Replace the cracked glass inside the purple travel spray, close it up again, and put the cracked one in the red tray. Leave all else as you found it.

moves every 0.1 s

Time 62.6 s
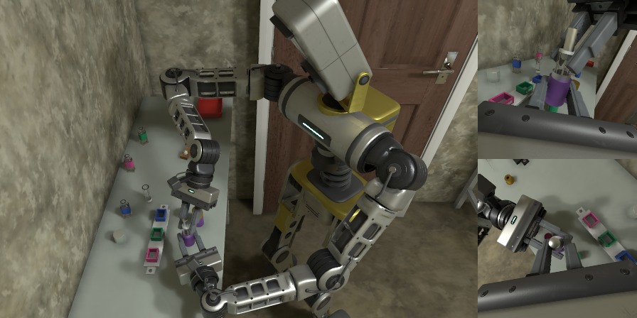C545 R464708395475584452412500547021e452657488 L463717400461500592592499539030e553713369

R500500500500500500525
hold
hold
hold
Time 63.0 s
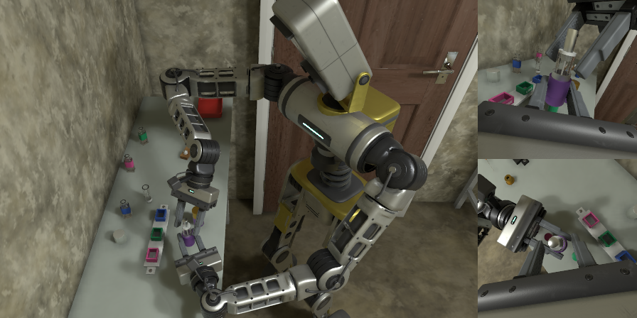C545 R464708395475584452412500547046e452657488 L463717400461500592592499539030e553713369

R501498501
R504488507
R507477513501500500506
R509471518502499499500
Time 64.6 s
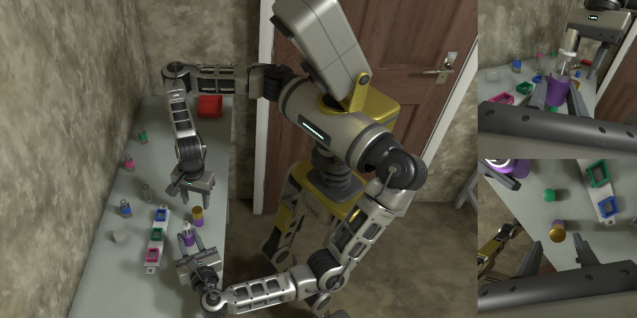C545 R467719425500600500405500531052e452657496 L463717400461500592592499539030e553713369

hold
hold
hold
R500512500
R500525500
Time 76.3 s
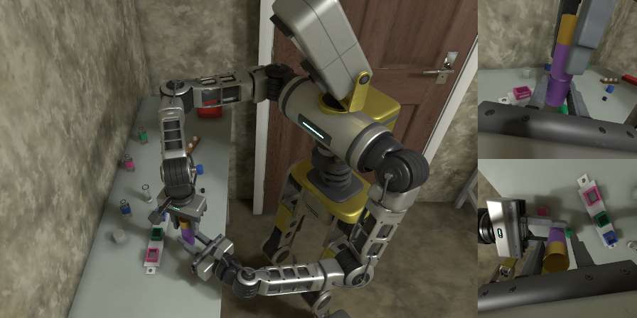C545 R464708395500600500403500526043e455654467 L461717398425500566566500575030e573725377

R501500500500441500500 L501499502500508500500
R500500500500442500500 L501499501500508500500
R500500500500442500500 L501500501500508500500
R500500500500442500500 L501500501500508500500
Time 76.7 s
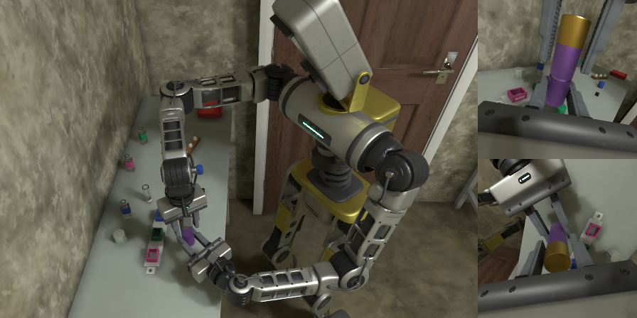C545 R464708395500600500419500441043e455655467 L461717399433500575575500567030e568723374

R500500500500441500500e500497501 L501500501500508500500
R500500500500441500500 L501500501499508500500
R500499500500442500500 L501500501500508500500
R500500500500442500500 L501500501500508500500
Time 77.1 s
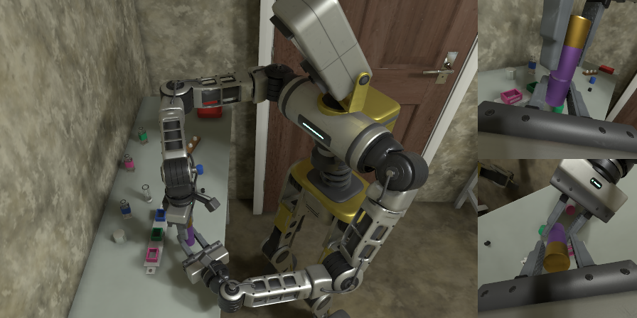C545 R464708395500600500495500400043e455654467 L462717399443500582582500557030e563720372

R500500500500442500500 L501500500500508500500
R500500500500442500500 L501500500500508500500
R500500500500441500500 L501500500500508500500
R500500500500441500500 L501500501500507500500
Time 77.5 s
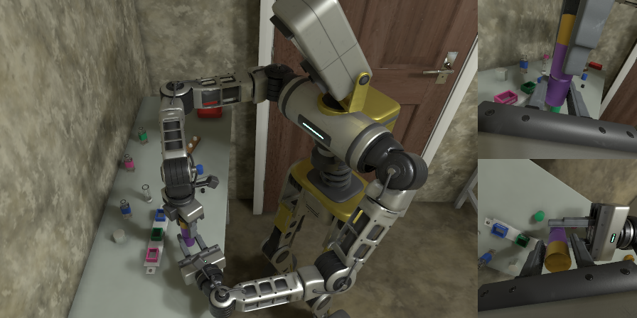C545 R464708395500600500575500434043e455655467 L462717399454500589589500546030e557716370

R500500500500442500500 L501499501500507500500
R500500500500455500460 L501499500500506500500
R500500500500478501460
R500500500500495501465
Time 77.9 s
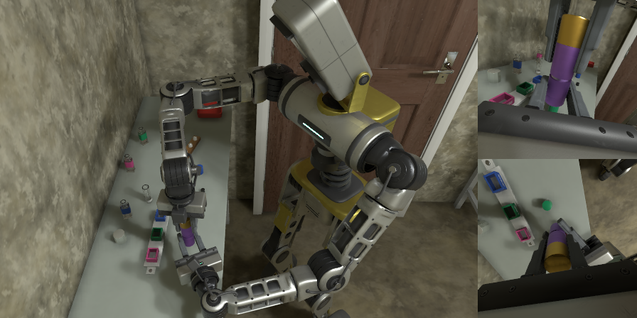C545 R464708395500600500600500491031e455655467 L463717399461500592592500539030e553713369

hold
R499500500500514500500 L500500500500499499500
R499500500500537500500 L499500500500495499500
R500500500500553500500 L499500500499492500500
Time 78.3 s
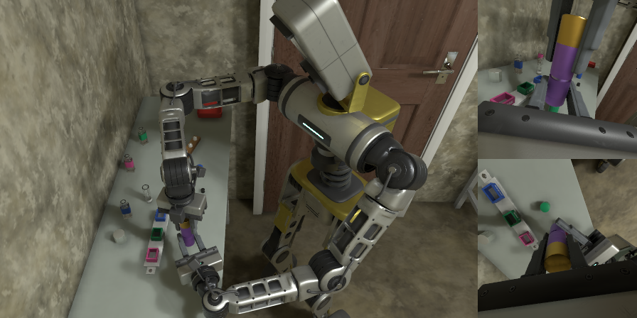C545 R464708395500600500594500466031e455655467 L462717399458500591591499542030e555715369

R500500500500558500500 L499500500499492500500
R500500500500558500500e500496499 L499500500500492500500e507505501
R500500500500558500500 L499500500500492500500
R500500500500558500500 L500500499500492500500
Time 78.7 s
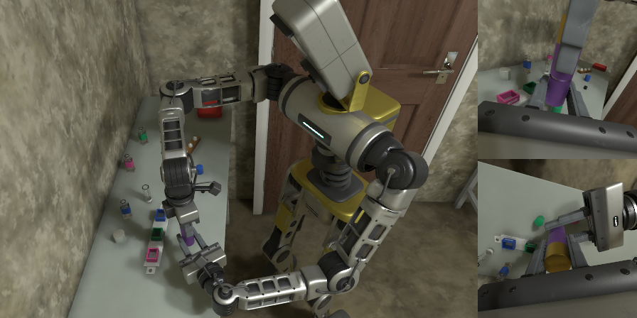C545 R464708396500600500533500406031e455654467 L462717399447500585585500553030e561718370

R500501499500559500500 L500501499500492500500
R500500499500559500500 L499500499500492501500
R500500500500558500500 L499500500500492501500
R500500500500558500500 L499500500500492501500e510509508
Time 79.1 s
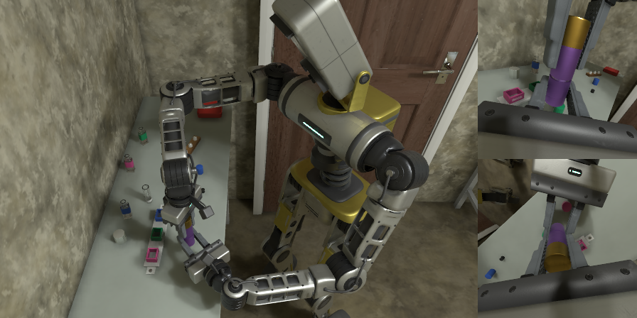C545 R464708395500600500448500415031e455654467 L462717399437500577577500563030e567721372

R500500500500559500500e500498501 L499500499500493500500
R500499500500559500500 L499499499500493500500
R500499500500558500500 L499499499500492500500
R501500500500558500500 L500501500500492500500
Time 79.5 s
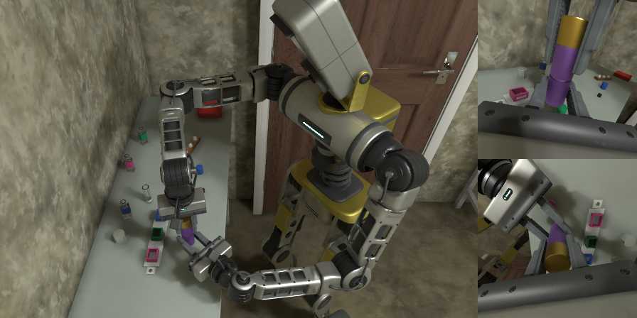C545 R464708395500600501401500487031e455654467 L461717399428501569569500572030e571724375

R501500500500558500500 L500500499500492501500
R500500500499558500500 L499500499500492500500
R500500500499559500500e500496500 L499500499500492500500
R500500500500559500500 L499500499501492500500
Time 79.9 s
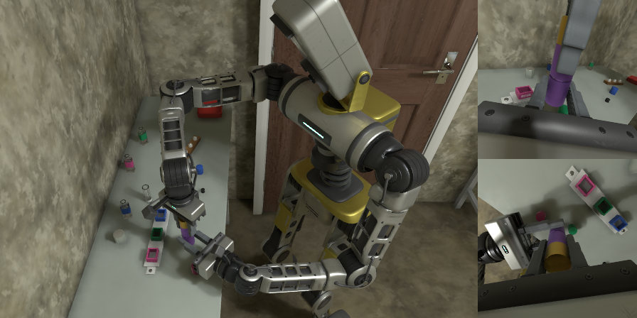C545 R464708396500600500428500569031e455653467 L461717398420501560560500580030e575726378

R500500499500558500500 L499500499501492500500
R500500499500558500500 L499500499500492500500
R500500500500559500500 L499500500500492500500
R500500500500559501500 L499500500500492500500
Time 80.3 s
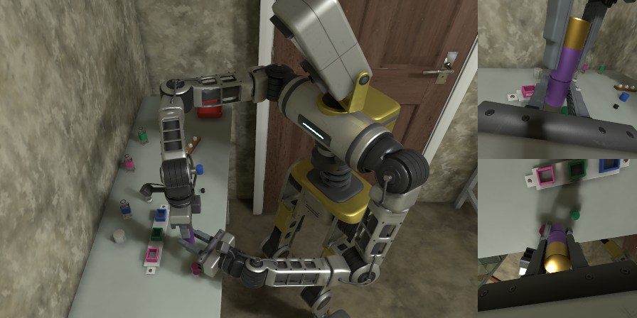C545 R464708395501600500508500600031e455653467 L460717398413500549549500587030e579728381

R500500500500558501500 L500500500500493500500
R500500500500558500500 L500500499500493500500
R500500500499559500500 L499500499500492500500
R500500500500545500500 L499500500500494500500
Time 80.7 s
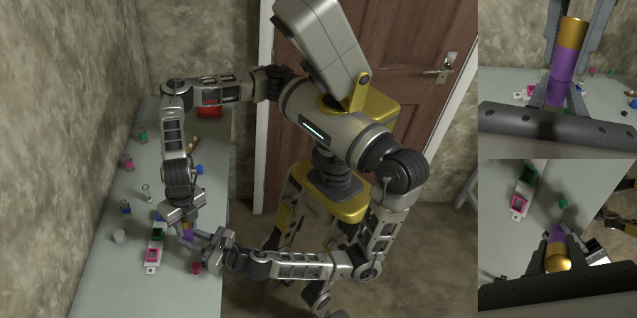C545 R464708395500600500583500556031e455652467 L460717397408500539539500592030e581729384

R500500500500521500500
hold
L500500500500500500500
hold
R500499499500500500512
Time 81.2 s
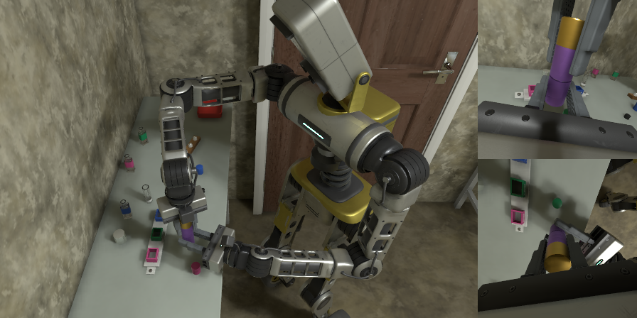C545 R464708396500600500592500540031e455652467 L460717397407500536536500593030e582729385

hold
hold
hold
R500501501500487500500 L500499500500502500500
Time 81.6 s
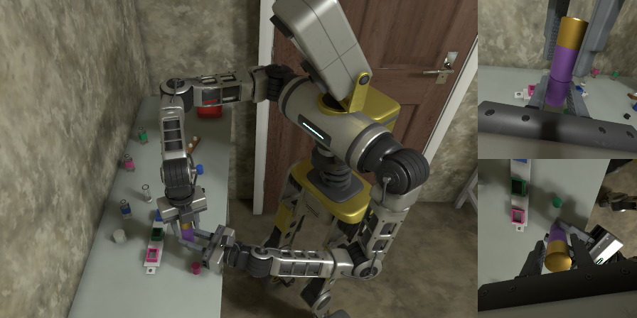C545 R464708395500600500592500540043e456652467 L460717397407500537537500593030e582729385

R500501501500463500500 L500499500500505500500
R500500500500447500500 L501500501500507500500
R500500500500443500500 L501501501500508500500
R500500500500442500500e500498501 L500500501500508500500
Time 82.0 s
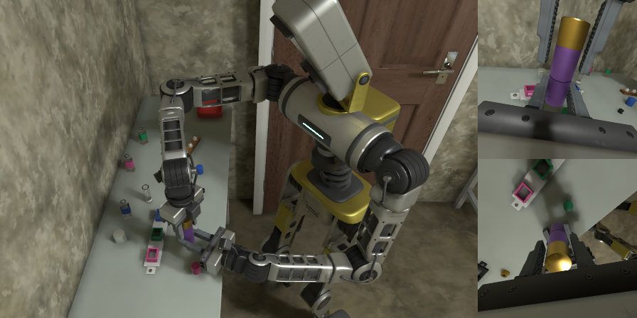C545 R464708395500600500545500589043e455653467 L460717398411500545545500589030e580728382

R500500500500441500500 L500500501500508500500
R500500500500441500500 L501499501500508500500
R500500500500442500500 L501500500500508500500
R500500500500442500500 L501500500500508500500
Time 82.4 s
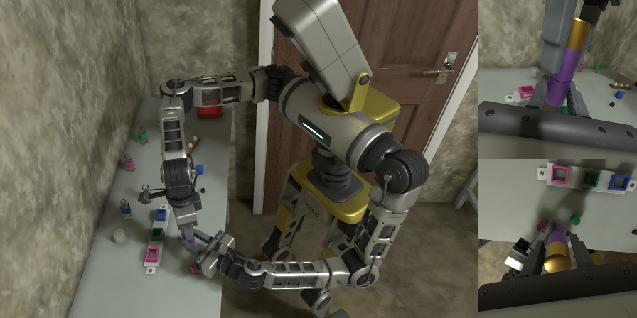C545 R464708395500600500459500591043e455653467 L461717398417500556556500583030e577727378

R500500500500442500500 L501500501500508500500
R500500500500442500500 L501499501500508500500
R500500500500441500500 L501500501500508500500
R500500500500441500500 L500500501500508500500
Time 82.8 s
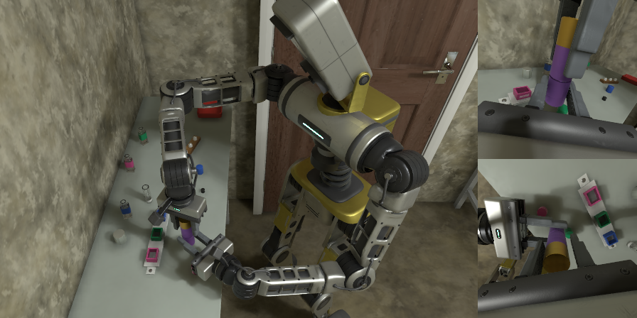C545 R464708395500600500403500525043e455654467 L461717398425500566566500575030e573725375

R500500500500442500500 L500500502500508500500
R500500500500442499500 L501499502500508500500
R500500500500442499500 L501499501500507500500
R500500500500442500500 L501500500500507500500
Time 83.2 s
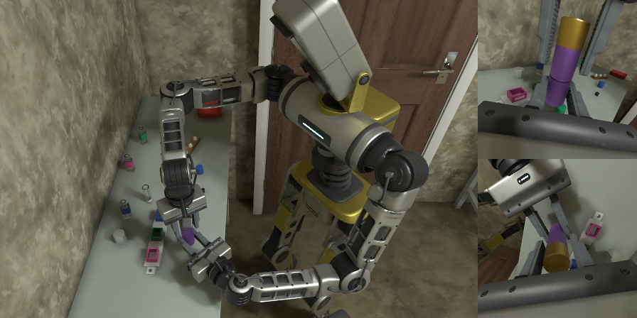C545 R464708395500600500419501441043e455655467 L461717399433500574574500567030e569723372

R500500500500441500500 L501500501500508500500
R500500500500441500500 L501500501500508500500
R500500500500442500500 L501500501500508500500
R500500500500442500500e500497500 L501500500500508500500
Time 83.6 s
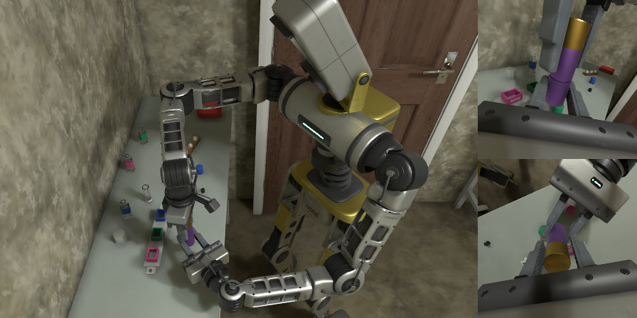C545 R464708395500600500495500400043e455655467 L462717399443500582582500557030e564720370

R500500500500441500500 L501500500500508500500
R500499500500441500500 L501500501500508500500
R500500500500442500500 L501499501500508500500
R500500500500442500500 L501500500500508500500
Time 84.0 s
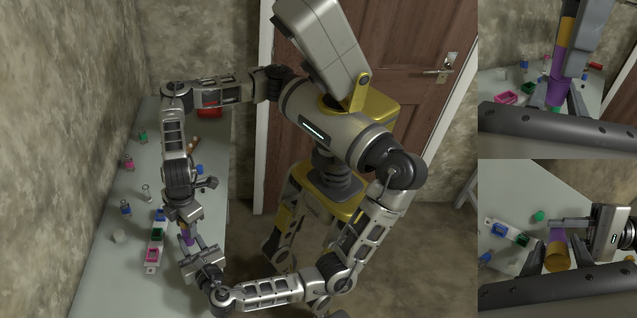C545 R464708395500600500575500434043e455655467 L462717399453500589589500547030e558716368

R500500500500442500500 L501500500500508500500
R500500500500455500460 L501500501500506500500
R500500500500478500460
R500500500500495500461
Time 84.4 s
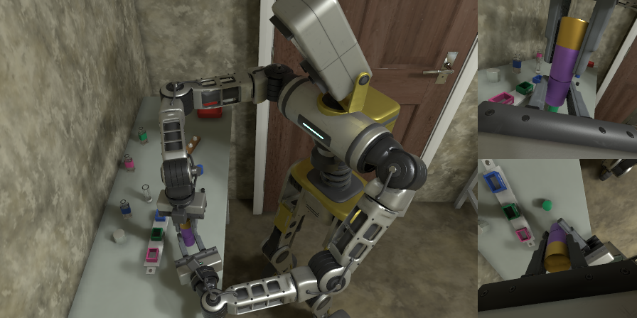C545 R464708395500600500600500491031e455655467 L463717400461500592592499539030e554713368

R500500500500500500500
R500500500500514500500 L500500500499498500500
R500500500500537500500 L499500499499495500500
R500500500500553500500 L499500499500493500500
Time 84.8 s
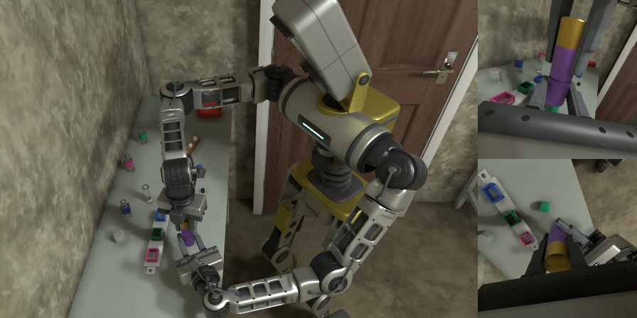C545 R464708395500600500594500465031e455655467 L462717400458501591591500542030e555714368

R500500500500558500500 L499500499500492501500
R500500500500558500500 L499500499500492501500
R500500500500558500500e500496500 L499499500500492500500e507506502
R500500500500558499500 L499500500501492500500
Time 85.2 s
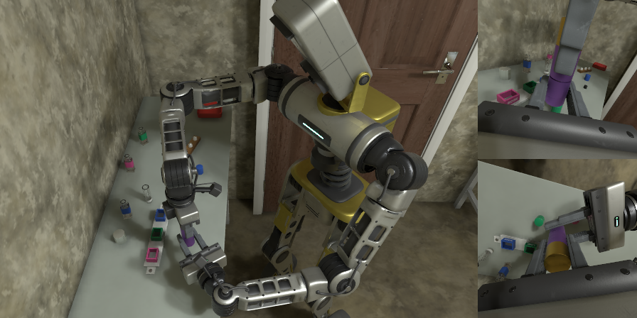C545 R464708395499600500533500406031e455655467 L462717399447501585585500553030e561718369

R500500500500559500500 L499499499501492501500
R501501500500559500500 L499500499500492501500
R501500500499558500500 L499500499500492500500
R501500500499558500500 L500500500500492500500
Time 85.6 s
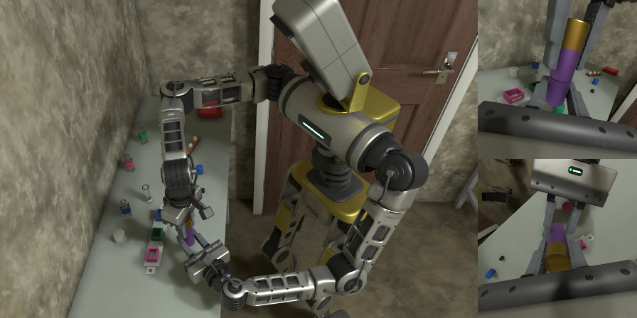C545 R464708395500600500447500415031e455654467 L462717399437500578578500563030e567721371

R500500500500558500500 L499499500500492500500
R500500500500559500500 L499500500500492500500
R500500500499559500500 L499500499500492500500
R500500500499558500500 L499500499500492500500
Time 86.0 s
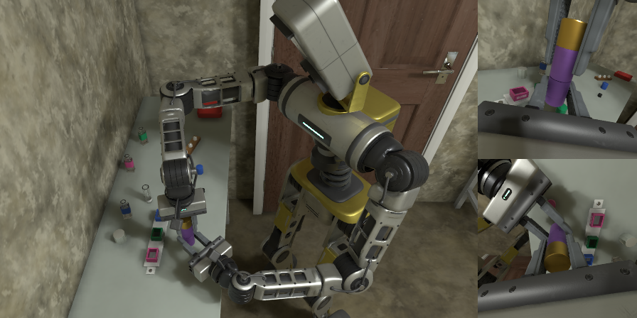C545 R464708396500600500401501488031e455655467 L461717399428500569569500572030e571723373

R500500499500558500500e500497501 L499500499501492500500
R500500499500559500500 L499500499501492500500e509506508
R500500500500559501500 L499500499500492500500
R500501500500558501500 L499500500500493500500
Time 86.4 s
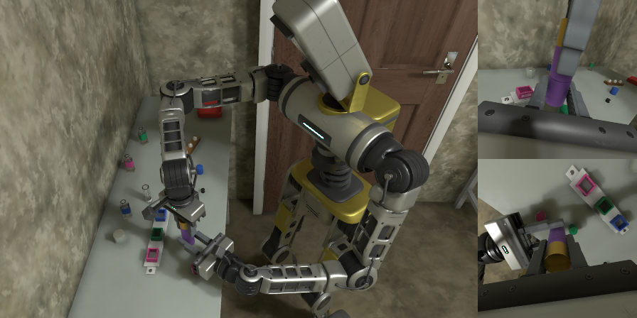C545 R464709395501600500428500569031e455654467 L461717398420500560560500580030e576726376

R500500500500558501500e500496501 L499499500500493500500
R500500500500558500500 L500500500500492499500
R500500500500559500500 L500500499500492499500
R499501500500559501500 L499500499500492500500
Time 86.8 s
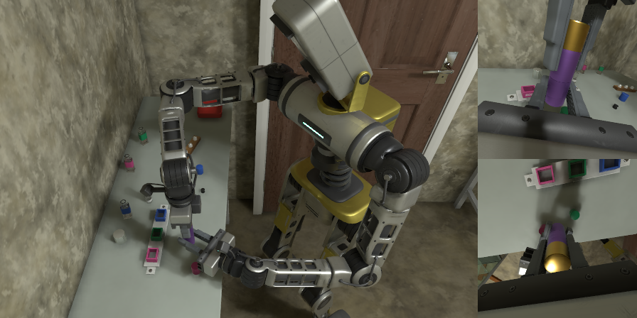C545 R464709396501600500497500600031e455653467 L461717398414500551551500586030e579727379

R499501500500558501500 L499500499500492500500
R499500500500559500500 L499500499500492500500
R500500500500559500500 L500500499500492500500
R500500499500547500500e501494498 L500500499500492500500
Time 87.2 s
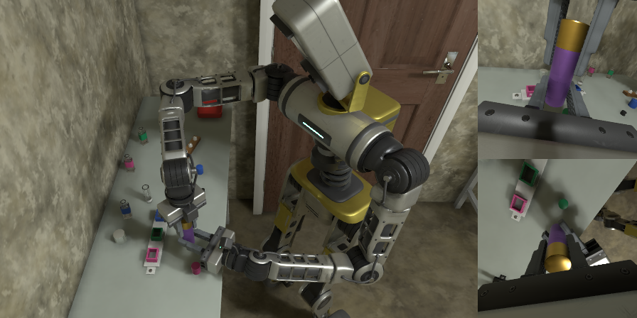C545 R464709396500600500582500558032e455653467 L460717397408500540540500592030e582728382

R500500499500523500500
L500499499
R499500500
hold
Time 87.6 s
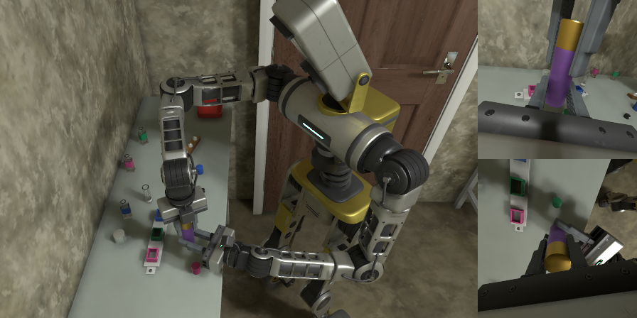C545 R464709395500600500591500541031e455652467 L460717397407500537537500593030e582729383

R499500500500501500519
hold
hold
hold
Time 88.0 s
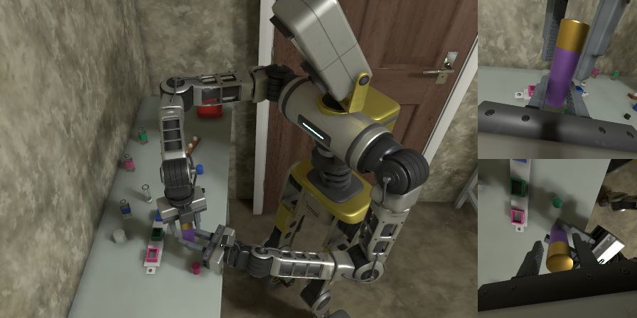C545 R464709395500600500592500540050e455652467 L460717397407500536536500593030e582729383

R501500500500490500514
R501499500500472501500
R500499500500460501500
R500499500500457500500
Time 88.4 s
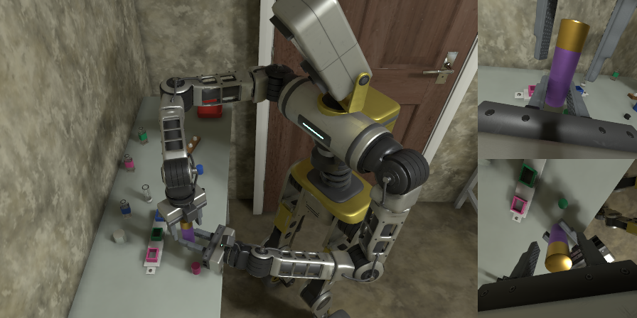C545 R464708395499600500572501570064e455652467 L460717397407500536536500593030e582729383

R500500500499457503500
R499502499497456509500
R498502499495456514500
R498502499496457516500
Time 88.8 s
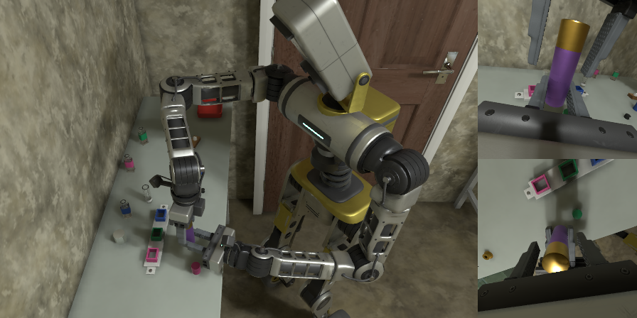C545 R464709395489599493513509599064e455652470 L460717397407500536536500593030e582729383

R498502499499458517500
R498502499501458518500
R499501499500465518500
R499501499498477517500
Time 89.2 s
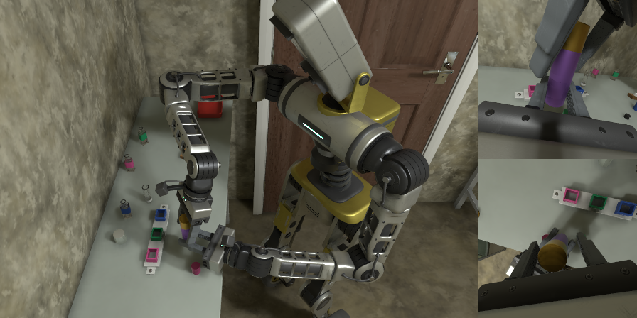C545 R463710395471594479452504587064e454650473 L460717397407500536536500593030e582729383

R499501500497489513460
R500501500499496506460
R500500500500499501460
R499500500500500500490
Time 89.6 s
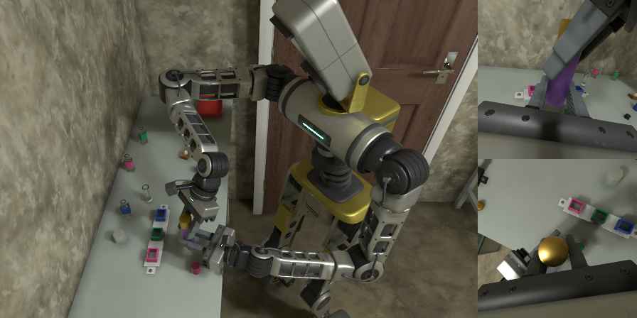C545 R463710394463589474442500582031e454650474 L460717397407500536536500593030e582729383

R499500500500501500490
R500500500500501500490
hold
hold
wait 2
